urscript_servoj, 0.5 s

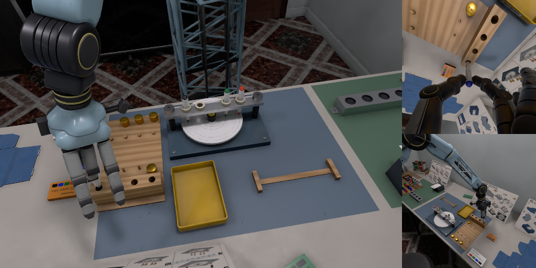R joints 38 46 -5 93 -9 28 -48, 624 -549 149, 8 -25 -96, 97 25 2, 10, tips 0 -18 176, 30 114 166, 0 15 178, -30 114 165. Torso joints 603. Base. Camera 1010 -391 620, -62 18 -77, 34 94 -6
servoj([0.6662, 0.7982, -0.0832, 1.6283, -0.1622, 0.4899, -0.8335])
rq_move(238)
set_thumb([0.000, -0.018, 0.176])
set_index([0.030, 0.114, 0.166])
set_middle([0.000, 0.015, 0.178])
set_ring([-0.030, 0.114, 0.165])
set_torso([0.603])
set_base([0.000, 0.000, 0.0000])

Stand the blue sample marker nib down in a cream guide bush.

servoj([0.6048, 0.6499, -0.0981, 1.8134, -0.1673, 0.4695, -0.7857])
rq_move(255)
set_thumb([0.000, -0.010, 0.173])
set_index([0.030, 0.098, 0.175])
set_middle([0.000, 0.003, 0.173])
set_ring([-0.030, 0.098, 0.175])
